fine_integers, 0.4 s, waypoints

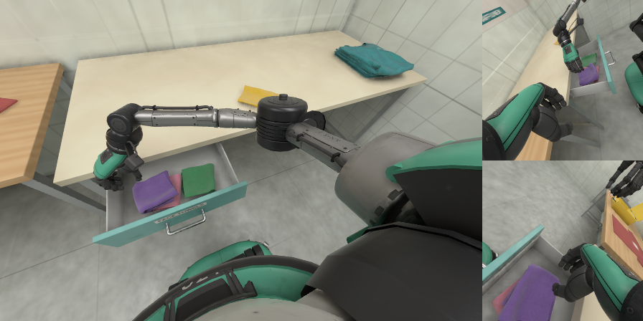R 450 176 809, 1 -3 -100, -12 99 -3, 35, tips 15 22 124, 21 72 125, 5 72 125, -12 72 121, -27 75 109. L 418 480 951, 3 -10 -99, -46 88 -10, 35, tips 15 -22 124, 21 -72 125, 4 -72 125, -12 -72 122, -28 -75 109. Base. Head -23 49. Camera 132 -30 1265, 49 -26 -83, -39 -92 6
45019,17580,80949,-1931,31262,-531,3545,1467,2152,12439,2077,7185,12536,457,7209,12533,-1221,7198,12138,-2727,7456,10949,41808,47962,95147,-7388,30391,-1641,3525,1495,-2197,12412,2096,-7211,12511,397,-7235,12529,-1243,-7206,12155,-2752,-7467,10891,0,0,0,-3999,8487

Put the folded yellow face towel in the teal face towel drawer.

45969,14379,85191,-232,31395,-12,3548,1526,2164,12480,2099,7268,12490,454,7202,12537,-1231,7128,12184,-2733,7472,10949,41785,47949,95127,-7389,30391,-1625,3435,1484,-2206,12412,2098,-7207,12513,380,-7294,12480,-1240,-7195,12145,-2746,-7471,10888,-1,-14,2,-3995,8486
